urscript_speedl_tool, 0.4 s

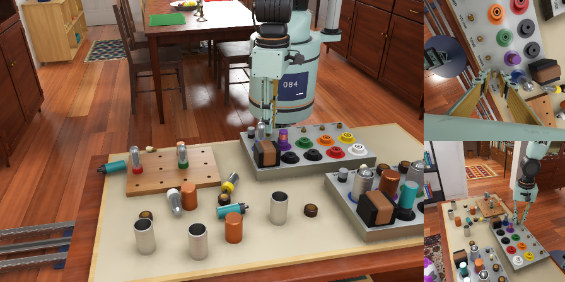R 152 522 962, 0 100 0, -37 0 -93, 24. Base. Camera 617, -2 52 86, 100 3 0

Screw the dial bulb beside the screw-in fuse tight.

speedl(in_tool([0.000, 0.000, 0.000, 0.00, 0.00, -1.55]), a=5)
rq_move(219)
set_base([0.000, 0.000, 0.000])
